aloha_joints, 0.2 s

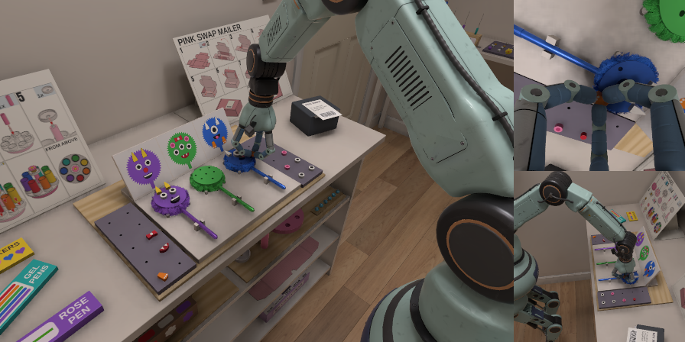R joints 26 42 87 13 47 -27, 496 -220 63, 2 11 -99, 99 -14 0, 10, tips 0 -12 132, 11 6 133, -12 7 132. Torso joints 272. Base. Camera 60 393 606, 44 -65 -62, -80 -59 4
[0.450, 0.726, 1.521, 0.234, 0.812, -0.474, 0.07, 0.000, -0.012, 0.132, 0.011, 0.006, 0.133, -0.012, 0.007, 0.132, 0.272, 0.000, 0.000, 0.000]

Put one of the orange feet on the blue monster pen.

[0.449, 0.736, 1.517, 0.236, 0.805, -0.476, 0.00, 0.000, -0.011, 0.132, 0.004, 0.003, 0.129, -0.005, 0.005, 0.128, 0.272, 0.000, 0.000, 0.000]
